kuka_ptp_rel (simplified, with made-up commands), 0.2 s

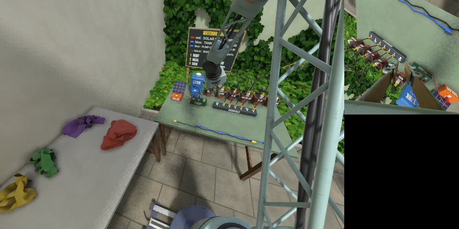R joints -19 34 110 -62 26 49, 859 144 246, 46 -25 -85, -31 86 -41, 26. Torso joints 152. Base. Camera 56 235 782, 65 22 -73, 31 -95 0

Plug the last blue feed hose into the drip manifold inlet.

PTP_REL {A1 1.53, A2 -0.34, A3 0.68, A4 5.52, A5 1.78, A6 -13.11}
